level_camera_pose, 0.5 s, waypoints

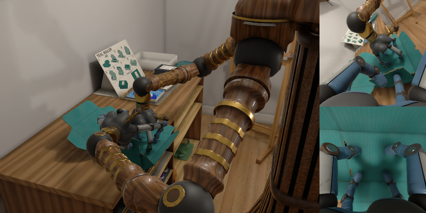R -78 782 1243, 0 100 0, -92 0 -39, 90, tips 0 -55 179, 54 0 178, 1 55 179, -56 -1 179. L -119 565 1069, 22 19 96, 97 0 -23, 195, tips 0 141 159, -27 0 120, 0 -99 179, -112 0 178. Base. Camera 803, 0 43 90, 100 0 0
R481696561500600500408500461090t500500500i500500500m500500500r500500500 L470641517522519596597500477195t500500500i500500500m500500500r500500500 B500500500

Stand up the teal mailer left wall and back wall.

R481698561500600500408500460092t500499500i503497501m499502501r494500502 L467644510520519596598500480195i501500494r503500501
